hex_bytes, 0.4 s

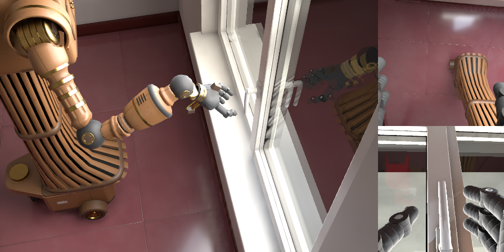R 101 1341 1063, 68 69 22, -31 0 95, 55, tips 0 -37 145, 23 35 146, 0 35 146, -23 35 146. L -250 1190 1790, 0 100 0, 17 0 -99, 126, tips 0 76 145, 23 -74 147, 0 -74 147, -23 -74 147. Camera 2415, -2 81 59, 100 3 0

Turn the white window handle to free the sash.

7D982384D7EB81B7F9A4B80086C8028007967FF8007967FF8007967FF7F87EE8008008007F8000800800800800800800800800800800800800
